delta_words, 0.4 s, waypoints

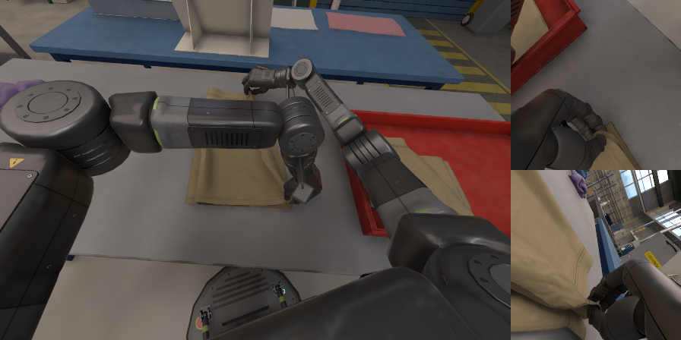R 2 426 628, -31 82 49, -92 -39 5, 0, tips 15 47 121, 22 60 126, 4 58 125, -13 52 122, -27 54 109. L 100 422 196, -37 93 1, -93 -37 5, 0, tips 19 -49 120, 24 -61 126, 4 -60 125, -12 -55 122, -28 -56 109. Base. Head -17 49. Camera 460, 4 84 54, 100 -4 0

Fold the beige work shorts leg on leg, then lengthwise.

R down 5 near 1 tipaway 0t501506497i499489496m500496498r500500500l500500500 L down 8 tipaway 0t500478488i497520492m500510496r500501500l500500500 B500500500 E500500
